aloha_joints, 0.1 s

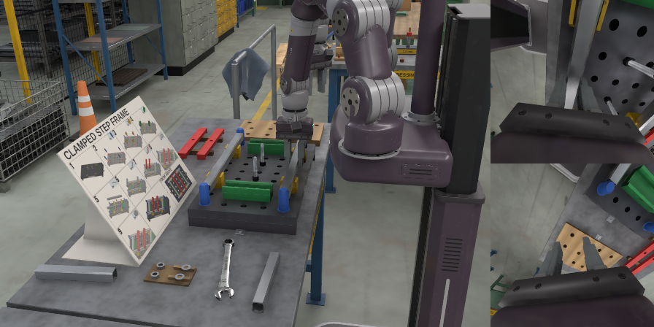R joints 48 -4 30 123 0 31 0, 232 -384 180, 0 0 -100, 75 67 0, 41. L joints -52 20 35 109 0 16 -38, 253 -59 68, 0 0 -100, 100 0 0, 25. Torso joints 728. Base. Camera 79 1240 643, 21 -89 -40, -97 -22 -3
[-0.908, 0.347, 0.611, 1.898, 0.004, 0.285, -0.666, 0.26, 0.844, -0.077, 0.520, 2.148, -0.006, 0.547, 0.003, 0.43, 0.728, 0.000, 0.000, 0.000]

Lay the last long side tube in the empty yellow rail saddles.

[-0.905, 0.350, 0.612, 1.896, 0.005, 0.285, -0.668, 0.43, 0.844, -0.077, 0.520, 2.148, -0.006, 0.546, 0.003, 0.43, 0.728, 0.000, 0.000, 0.000]
